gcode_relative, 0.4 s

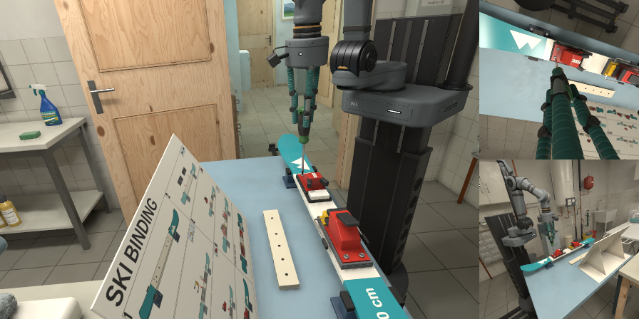R 437 9 239, -1 0 -100, -46 89 0, 31. Base. Camera 960 476 471, -49 -75 -45, -81 58 -7

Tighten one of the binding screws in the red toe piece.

G91 G1 X0.1 Y1.5 Z0.1 A0.0 B-0.1 C43.7 S15.7
